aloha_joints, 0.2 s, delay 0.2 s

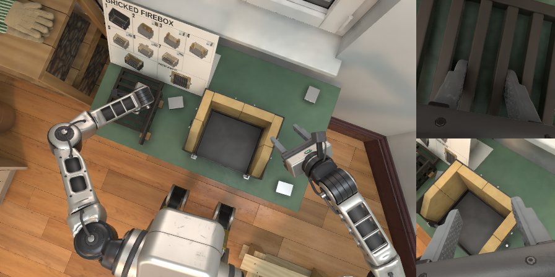R joints 106 60 -86 114 -80 59 6, 479 -139 392, 45 53 -72, 76 -64 0, 60. L joints 72 49 -105 78 -120 75 131, 468 413 19, 0 44 -90, 100 -1 0, 43. Torso joints 394. Base. Camera 326 20 1184, 9 4 -100, 36 -93 -1
[1.248, 0.857, -1.832, 1.354, -2.086, 1.311, 2.278, 0.39, 1.846, 1.051, -1.504, 1.982, -1.394, 1.022, 0.108, 0.54, 0.394, 0.000, 0.000, 0.000]

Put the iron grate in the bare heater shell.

[1.310, 0.895, -1.824, 1.441, -2.104, 1.412, 2.293, 0.30, 1.846, 1.059, -1.503, 1.990, -1.395, 1.019, 0.108, 0.54, 0.395, 0.000, 0.000, 0.000]
